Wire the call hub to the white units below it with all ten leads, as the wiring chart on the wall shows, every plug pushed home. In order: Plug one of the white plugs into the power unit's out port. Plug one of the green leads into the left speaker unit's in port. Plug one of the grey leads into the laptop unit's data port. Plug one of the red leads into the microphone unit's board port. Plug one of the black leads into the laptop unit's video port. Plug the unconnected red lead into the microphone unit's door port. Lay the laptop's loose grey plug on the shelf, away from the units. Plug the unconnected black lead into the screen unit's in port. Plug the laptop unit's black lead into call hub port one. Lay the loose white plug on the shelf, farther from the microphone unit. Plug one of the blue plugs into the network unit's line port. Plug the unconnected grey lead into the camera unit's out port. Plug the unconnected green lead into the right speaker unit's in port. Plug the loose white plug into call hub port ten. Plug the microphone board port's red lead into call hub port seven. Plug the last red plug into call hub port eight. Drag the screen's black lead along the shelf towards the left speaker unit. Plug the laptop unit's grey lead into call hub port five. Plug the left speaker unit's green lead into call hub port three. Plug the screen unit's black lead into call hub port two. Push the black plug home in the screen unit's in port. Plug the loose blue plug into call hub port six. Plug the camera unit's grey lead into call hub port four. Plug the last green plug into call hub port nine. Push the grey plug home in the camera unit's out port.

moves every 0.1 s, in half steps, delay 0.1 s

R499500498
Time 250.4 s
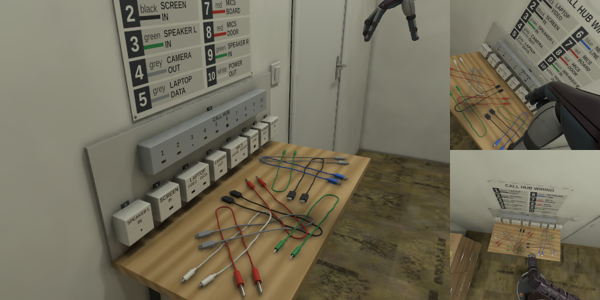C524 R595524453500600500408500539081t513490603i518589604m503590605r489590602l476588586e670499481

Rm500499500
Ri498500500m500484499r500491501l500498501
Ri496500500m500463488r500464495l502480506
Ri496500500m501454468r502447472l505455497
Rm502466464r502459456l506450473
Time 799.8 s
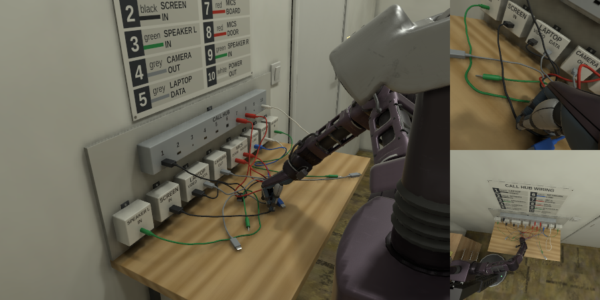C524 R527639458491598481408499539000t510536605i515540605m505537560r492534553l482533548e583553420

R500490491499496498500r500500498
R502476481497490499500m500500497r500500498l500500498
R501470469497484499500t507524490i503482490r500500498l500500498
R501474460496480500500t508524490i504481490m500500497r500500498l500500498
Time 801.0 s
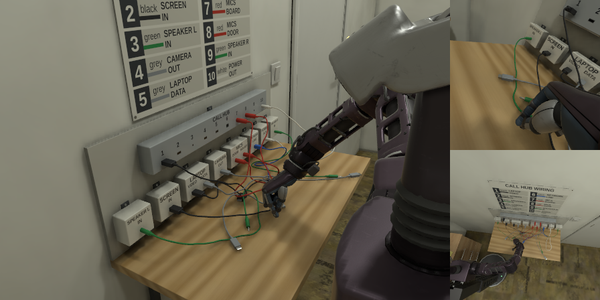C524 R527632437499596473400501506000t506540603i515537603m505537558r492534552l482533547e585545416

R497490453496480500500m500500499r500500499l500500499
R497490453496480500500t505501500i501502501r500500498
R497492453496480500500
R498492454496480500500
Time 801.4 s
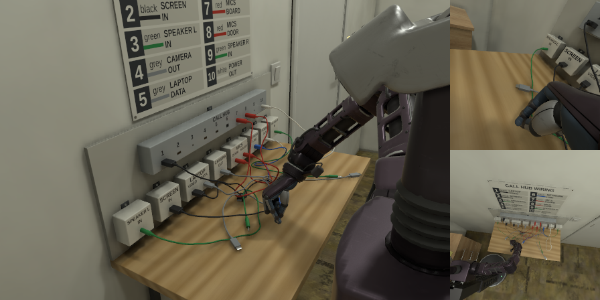C524 R527630429503596471400501494000t507540602i516536603m505537558r492534552l482533547e585542415

R499494470498486501500t504500500
hold
Rm500500499
Rt503500500
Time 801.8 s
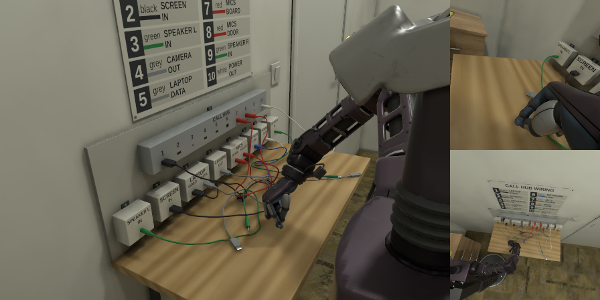C524 R527629423505595470401501484000t508541602i517536603m505536558r492534551l482533547e584541414

hold
Ri501503501
hold
R495498504500510500500t503497501i501505502m500500501
R492498515502522499500t502490502i499511504m500500503r500500502l501500501
R488498526504532498500t502485502i499516504m500500505r500499504l501500503
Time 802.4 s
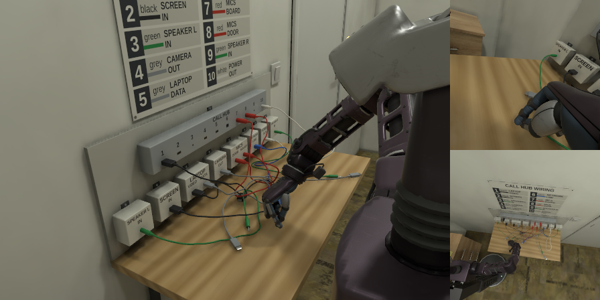C524 R527629424504595470401500488000t508540602i517537603m505536558r492534551l482533547e584541414

R486498531504536498500t502485501i499515502
R487498533504538500500t501491501i499508500
R487498533506540499500i499504499
R484498532505540497500t501499500i498502499
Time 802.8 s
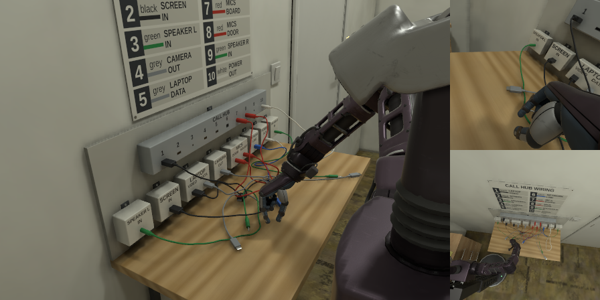C524 R524629431497596472401501514007t510525604i516553607m505536562r492533555l482533550e585540414

R484496532505540497500
R484496532504540500500t501501500
R487496533504542500500t501501501
R487498533504540500500
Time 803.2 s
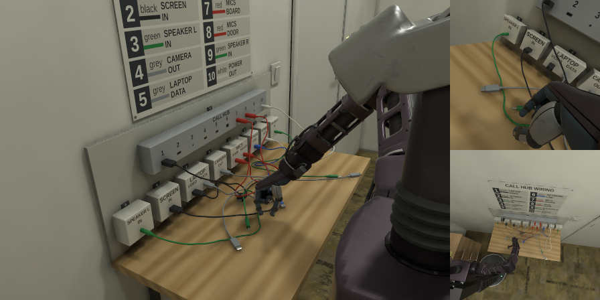C524 R521628438491597476409502541008t511525604i514554606m505537562r492533555l482533550e583538413

R484498532505540497500t502501501i499499500
R484498532505540497500
R483502530505540497500t501500500
R480516527505540497500
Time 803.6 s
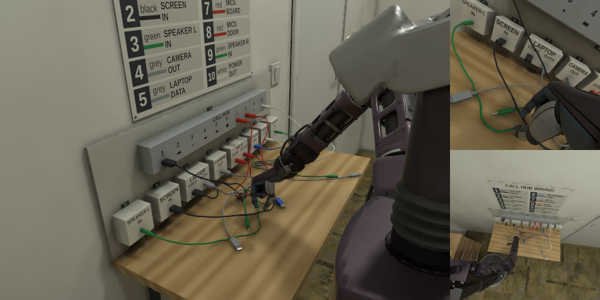C524 R518628445487597482424501565007t513526605i513553606m505537562r492533555l482533550e580536413

R476530525507538497500
R480540518506530495500
R486540509504518498500
R494534501502508499500
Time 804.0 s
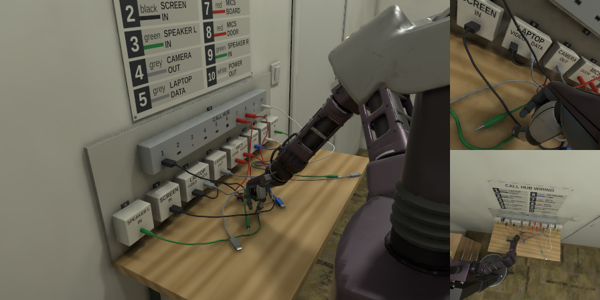C524 R514633450486598488440501580007t513525605i513553606m505537562r492533555l482533550e574540416

R499526498
R502516499
R499506498
hold
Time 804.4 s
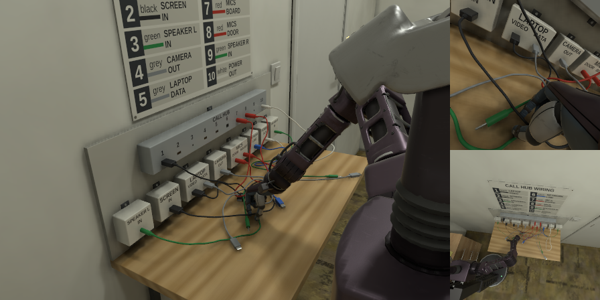C524 R514639450486598490443501582007t513525605i513553606m505537562r492533555l482533550e573545419

hold
hold
Rt500505500i500494500
hold
Rt500505500i501493500
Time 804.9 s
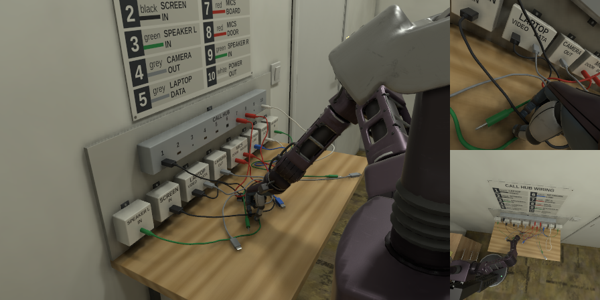C524 R513639450486598490443500582003t513528605i513550606m505537562r492533555l482533550e574545419

Rt500505500i501493499
Rt500505500i501493499
Rt500505500i501494499
Rt500506500i501495499
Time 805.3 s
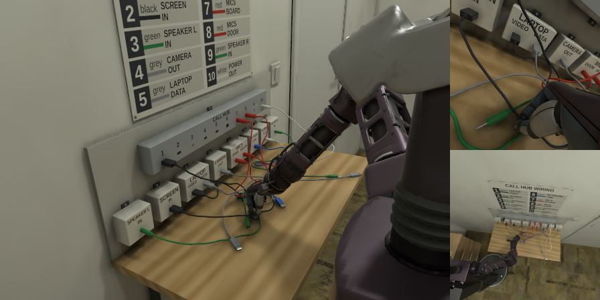C524 R513639450486598490443500582000t513533605i514543606m505537562r492533555l482533550e574545419

Rt500507499
Rt500507498i500496499
Rt501514495i502488496m500500499r500501499l500500499
Rt502521491i503481491m500500497r500500497l500500498
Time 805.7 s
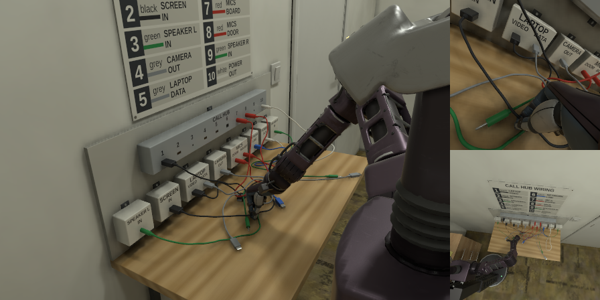C524 R513639450486598490443500582000t513535606i514543605m505537562r492533555l482533550e574545419

Rt502523489i503478488
Rm500500497r500500498l500500498
Ri503478489m500500497r500500498l500500498
R500494496r500500498
